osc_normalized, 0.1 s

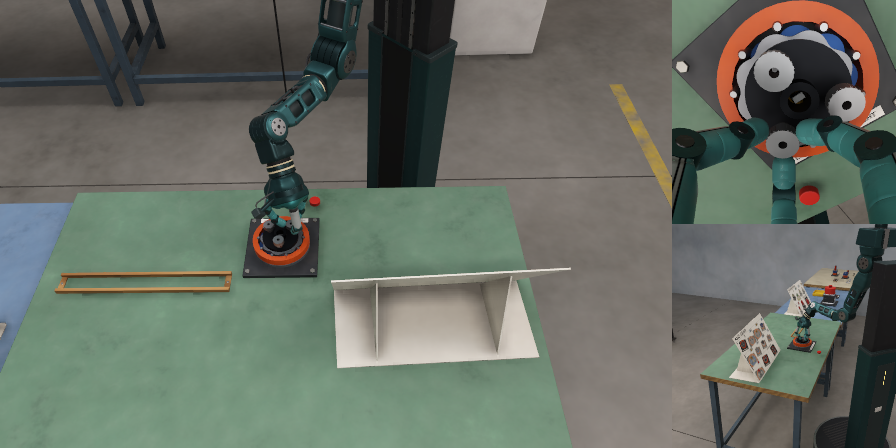R 455 177 879, 0 -1 -100, -30 -95 0, 24, tips 0 -22 152, 17 10 152, -17 10 152. Base. Camera 882 886 1859, -40 -50 -77, -75 66 -4

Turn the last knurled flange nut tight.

[0.001, 0.002, 0.004, 0.005, -0.012, 0.344, 0.59, 0.000, 0.000, 0.000, 0.000, 0.000, 0.000, 0.000, 0.000, 0.000, 0.000, 0.000, 0.000]
